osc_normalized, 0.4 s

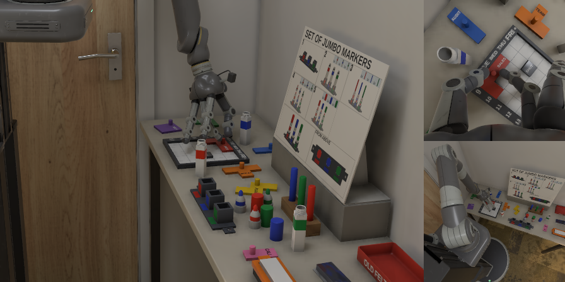R 514 212 49, 31 -33 -89, -68 -73 4, 21, tips 0 -23 176, 30 119 162, 0 21 178, -30 124 157. Base. Camera 328 -1582 691, 8 93 -35, 100 -8 3

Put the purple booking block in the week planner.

[-0.056, 0.065, 0.133, 0.008, 0.001, 0.192, 0.64, 0.000, -0.016, 0.000, 0.000, 0.008, -0.006, 0.000, 0.021, 0.000, 0.000, 0.000, 0.000, 0.000, 0.000, 0.000]
